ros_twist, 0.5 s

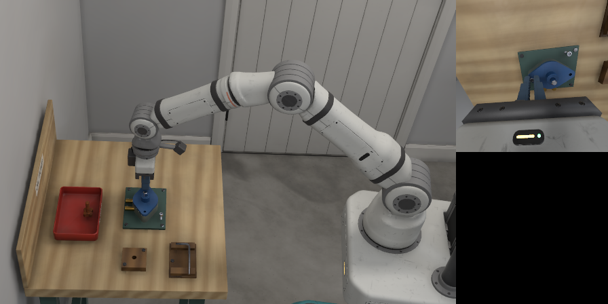R 706 -41 57, 0 -1 -100, -12 99 -1, 8. Camera 493 1197 1427, 1 -71 -70, -99 -10 9

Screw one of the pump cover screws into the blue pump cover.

twist: {linear: {x: 0.000, y: 0.001, z: 0.000}, angular: {x: -0.01, y: -0.01, z: -2.06}}
gripper: {position: 0.000}
